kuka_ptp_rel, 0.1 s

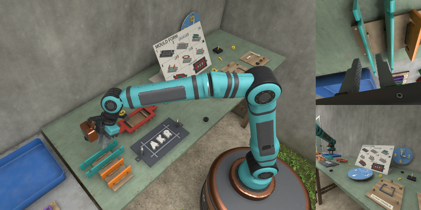R joints -47 15 88 19 59 -52, 575 636 93, 0 42 -91, -100 -2 -2, 27. Camera 16 838 910, 50 -48 -72, -68 -73 1

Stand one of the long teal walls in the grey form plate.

; hold
